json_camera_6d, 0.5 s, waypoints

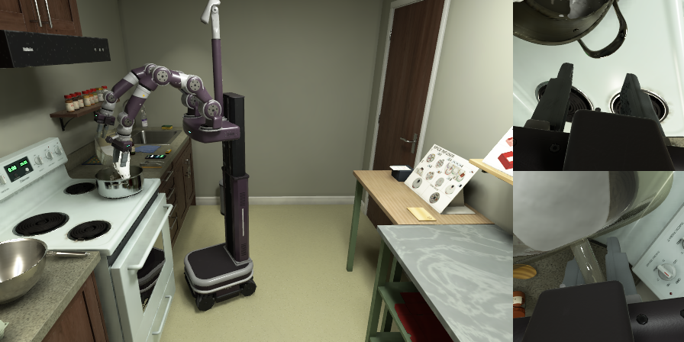R -881 -200 1806, -31 94 17, -65 -8 -76, 18. L -693 -44 1612, -27 91 31, 81 39 -45, 50. Base. Camera 808, 0 -94 -35
{"right": {"position": [-0.881, -0.200, 1.806], "rotation": [0.696, 0.344, -0.630, -0.647, -0.077, -0.758], "gripper": 0.018}, "left": {"position": [-0.693, -0.044, 1.612], "rotation": [0.526, -0.131, 0.840, 0.808, 0.387, -0.445], "gripper": 0.050}, "base": [0.000, 0.000, 0.000]}

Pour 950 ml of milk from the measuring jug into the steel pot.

{"right": {"position": [-0.874, -0.207, 1.797], "rotation": [0.692, 0.393, -0.606, -0.633, -0.073, -0.770], "gripper": 0.000}, "left": {"position": [-0.693, -0.044, 1.612], "rotation": [0.526, -0.130, 0.841, 0.808, 0.387, -0.445], "gripper": 0.050}, "base": [0.000, 0.000, 0.000]}
